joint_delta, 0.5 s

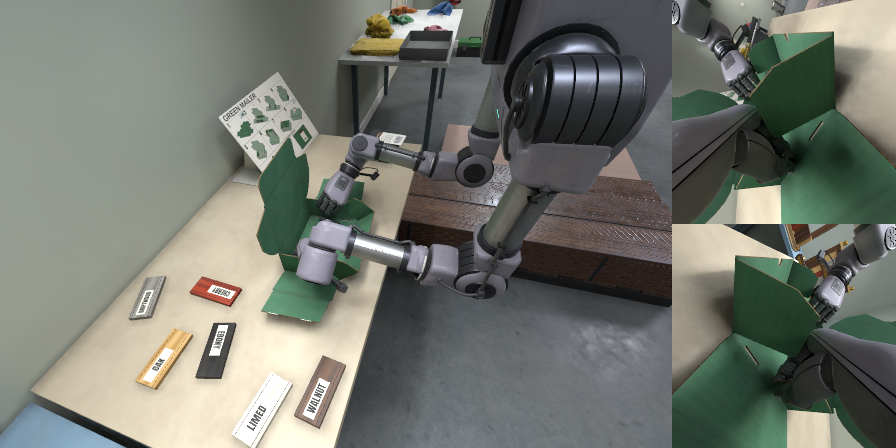R joints -1 -10 103 32 -77 -103, 467 -100 23, 51 6 -86, -1 100 6, 0, tips 14 39 124, 21 51 125, 5 51 125, -11 52 119, -29 53 109. L joints -1 -5 104 36 -77 -102, 468 134 23, 51 -4 -86, 1 100 -3, 0, tips 14 -39 125, 21 -51 124, 5 -51 123, -11 -52 121, -30 -55 108. Torso joints 494. Base. Camera 199 642 714, 23 -69 -68, -97 -25 -7

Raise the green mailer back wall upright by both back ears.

R503504487503505507500t509536481i499489495m500487494r500497499l499499500 L505503487502503506500t509462481i499513494m500514492r500506497l499500500 B500500500
